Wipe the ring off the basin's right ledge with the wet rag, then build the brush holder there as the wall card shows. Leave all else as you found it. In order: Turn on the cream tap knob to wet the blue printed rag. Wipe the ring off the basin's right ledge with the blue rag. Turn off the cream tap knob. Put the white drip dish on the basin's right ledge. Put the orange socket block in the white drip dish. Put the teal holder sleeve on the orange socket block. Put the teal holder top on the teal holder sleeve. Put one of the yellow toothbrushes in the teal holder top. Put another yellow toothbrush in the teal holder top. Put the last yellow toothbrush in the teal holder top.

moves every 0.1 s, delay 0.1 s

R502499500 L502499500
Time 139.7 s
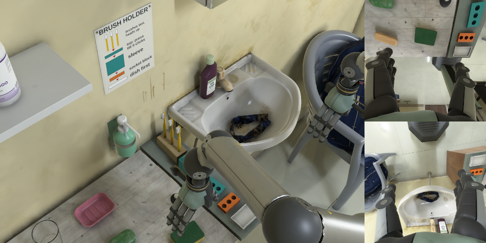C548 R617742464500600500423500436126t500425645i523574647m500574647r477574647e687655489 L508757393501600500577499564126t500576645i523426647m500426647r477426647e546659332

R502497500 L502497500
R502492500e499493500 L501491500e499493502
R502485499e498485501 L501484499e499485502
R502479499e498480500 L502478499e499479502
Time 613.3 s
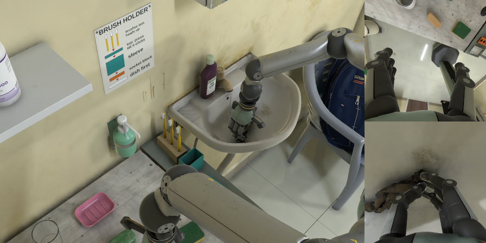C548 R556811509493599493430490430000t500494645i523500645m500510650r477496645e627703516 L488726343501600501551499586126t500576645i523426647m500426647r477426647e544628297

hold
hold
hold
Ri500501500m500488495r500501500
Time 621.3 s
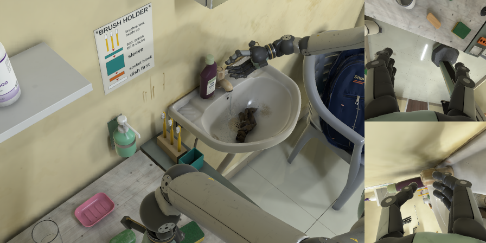C548 R546765556407531478530595507031t500475645i523524647m500524647r477524647e662699524 L488726343501600501551499586126t500576645i523426647m500426647r477426647e544628297

Rt500483500i500499500m500491500r500499500
Rm500486495
Rm500486495
Rm500486495
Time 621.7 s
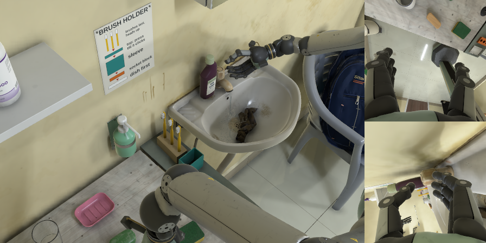C548 R546765556407531478530595507034t500465645i523523647m500518646r477524647e662699524 L488726343501600501551499586126t500576645i523426647m500426647r477426647e544628297

Rm500487494
Rm500487493
Rm500487493
Rm500488492
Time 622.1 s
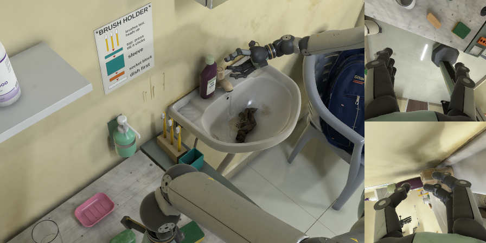C548 R546765556407531478530595507025t500458645i523523647m500501638r477523647e662699524 L488726343501600501551499586126t500576645i523426647m500426647r477426647e544628297

Rm500489491
Rm500492493
Rm500494493
Rm500496494
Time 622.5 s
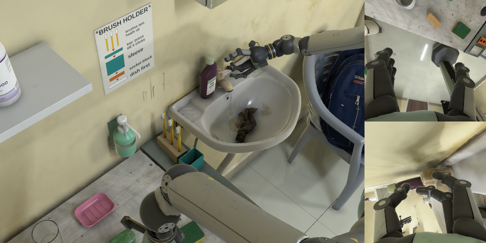C548 R546765556407531478530595507012t500458645i523523647m500488629r477523647e662699524 L488726343501600501551499586126t500576645i523426647m500426647r477426647e544628297

Rm500497495
Rm500498495
Rm500499497
hold
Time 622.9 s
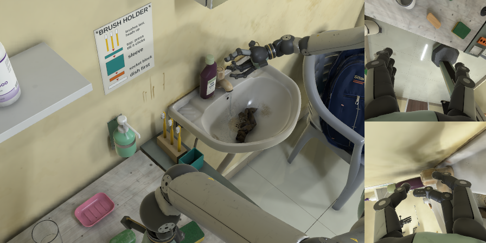C548 R546765556407531478530595507008t500458645i523523647m500484623r477523647e662699524 L488726343501600501551499586126t500576645i523426647m500426647r477426647e544628297

hold
hold
hold
hold
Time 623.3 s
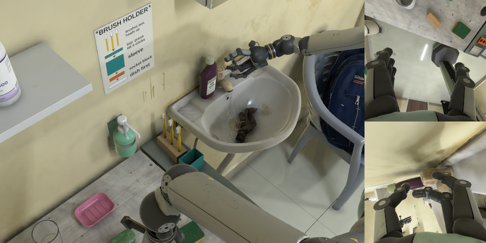C548 R546765556407531478530595507008t500458645i523523647m500484621r477523647e662699524 L488726343501600501551499586126t500576645i523426647m500426647r477426647e544628297

hold
hold
hold
hold
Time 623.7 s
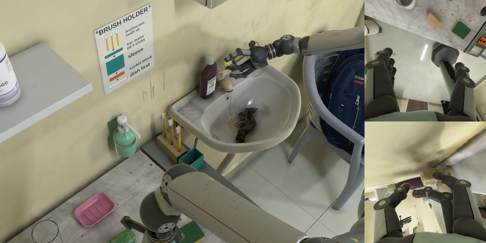C548 R546765556407531478530595507008t500458645i523523647m500484621r477523647e662699524 L488726343501600501551499586126t500576645i523426647m500426647r477426647e544628297

hold
hold
hold
hold
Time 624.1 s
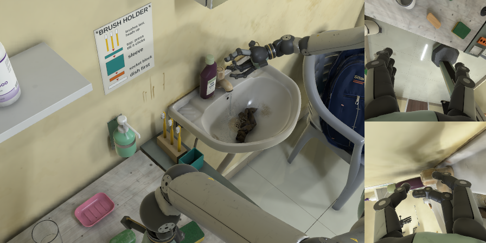C548 R546765556407531478530595507008t500458645i523523647m500484621r477523647e662699524 L488726343501600501551499586126t500576645i523426647m500426647r477426647e544628297

hold
hold
hold
hold
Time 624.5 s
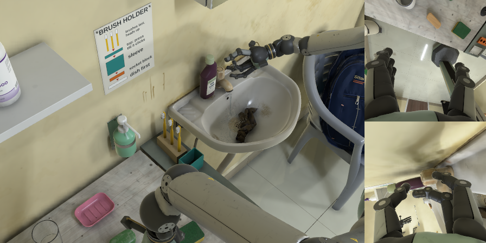C548 R546765556407531478530595507008t500458645i523523647m500484621r477523647e662699524 L488726343501600501551499586126t500576645i523426647m500426647r477426647e544628297

hold
hold
hold
hold
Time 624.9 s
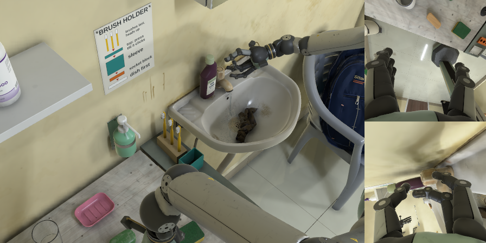C548 R546765556407531478530595507008t500458645i523523647m500484621r477523647e662699524 L488726343501600501551499586126t500576645i523426647m500426647r477426647e544628297

hold
hold
hold
hold
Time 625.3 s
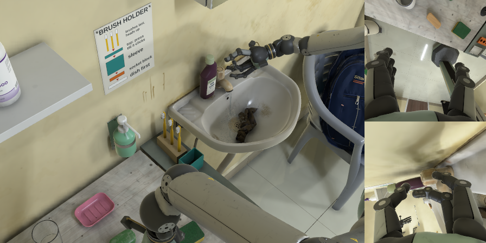C548 R546765556407531478530595507008t500458645i523523647m500484621r477523647e662699524 L488726343501600501551499586126t500576645i523426647m500426647r477426647e544628297

hold
hold
hold
hold
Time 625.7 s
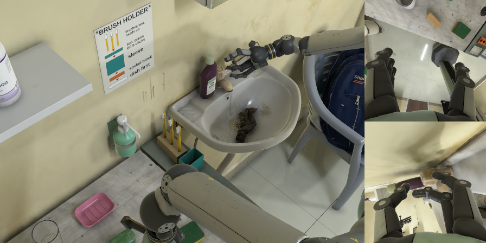C548 R546765556407531478530595507008t500458645i523523647m500484621r477523647e662699524 L488726343501600501551499586126t500576645i523426647m500426647r477426647e544628297

hold
hold
hold
hold
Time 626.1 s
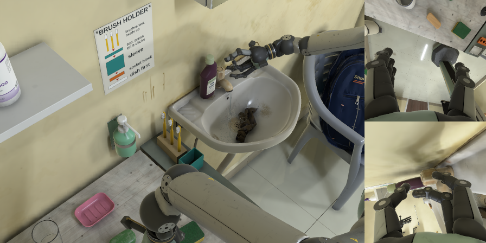C548 R546765556407531478530595507008t500458645i523523647m500484621r477523647e662699524 L488726343501600501551499586126t500576645i523426647m500426647r477426647e544628297

hold
hold
hold
hold
